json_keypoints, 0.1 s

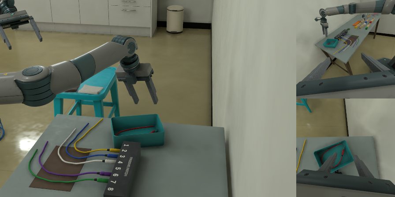R 819 -535 177, 38 -2 -92, 41 -89 19, 70. L 638 60 305, -10 -83 -54, -98 17 -9, 128. Camera -52 -1478 830, 61 65 -45, 73 -68 1
{"right": {"points": [773.1, -532.0, 288.1, 800.7, -494.3, 168.7, 837.7, -575.0, 186.0]}, "left": {"points": [649.0, 160.5, 370.5, 564.9, 72.9, 298.9, 710.2, 47.7, 312.0]}}

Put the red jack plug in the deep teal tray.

{"done": true}
